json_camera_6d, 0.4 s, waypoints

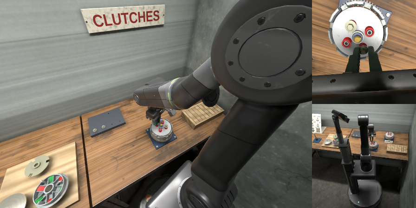R 4 97 623, 0 71 71, -60 57 -57, 16. Base. Head 50 45. Camera 1476, 0 -71 -71
{"arm": {"position": [0.004, 0.097, 0.623], "rotation": [0.802, 0.422, -0.422, -0.597, 0.566, -0.568], "gripper": 0.016}, "base": [0.000, 0.000, 0.000], "head": [0.873, 0.784]}

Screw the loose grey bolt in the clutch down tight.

{"arm": {"position": [0.004, 0.096, 0.623], "rotation": [0.994, -0.077, 0.076, 0.108, 0.702, -0.704], "gripper": 0.016}, "base": [0.000, 0.000, 0.000], "head": [0.873, 0.783]}
